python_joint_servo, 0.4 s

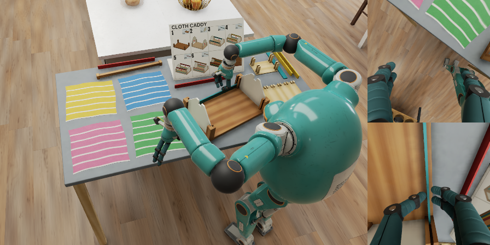R joints 92 31 -75 82 84 -86 75, 495 -11 943, 9 -1 -100, 99 -7 9, 9, tips 0 -14 145, 12 13 146, -12 13 146. L joints 77 127 -69 120 112 -85 113, 260 497 1077, 2 2 -100, 19 -98 -2, 126, tips 0 75 145, 12 -74 147, -12 -74 147. Torso joints 488. Base. Camera -293 929 2090, 48 -42 -77, -62 -79 5
right.servo_j([1.600, 0.538, -1.314, 1.439, 1.474, -1.493, 1.301])
right.gripper.move(0.009)
right.move_thumb(0.000, -0.014, 0.145)
right.move_index(0.012, 0.013, 0.146)
right.move_middle(-0.012, 0.013, 0.146)
left.servo_j([1.350, 2.209, -1.209, 2.087, 1.952, -1.481, 1.979])
left.gripper.move(0.126)
left.move_thumb(0.000, 0.075, 0.145)
left.move_index(0.012, -0.074, 0.147)
left.move_middle(-0.012, -0.074, 0.147)
torso.move(0.488)
base.move(0.000, 0.000, 0.000)

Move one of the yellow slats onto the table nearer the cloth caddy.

right.servo_j([1.698, 0.590, -1.265, 1.434, 1.569, -1.581, 1.301])
right.gripper.move(0.012)
right.move_thumb(0.000, -0.016, 0.145)
right.move_index(0.012, 0.014, 0.147)
right.move_middle(-0.012, 0.014, 0.147)
left.servo_j([1.349, 2.208, -1.209, 2.087, 1.952, -1.481, 1.980])
